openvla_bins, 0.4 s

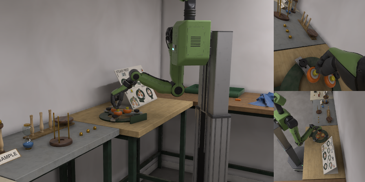R -120 97 1984, -2 98 18, -100 -1 -5, 0, tips 15 44 124, 24 52 125, 6 51 126, -10 42 59. Base. Camera 537, 1 -98 -18

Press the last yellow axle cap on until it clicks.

128 131 129 128 128 128 0 128 127 128 128 129 128 128 128 128 128 127 129 128 128 128
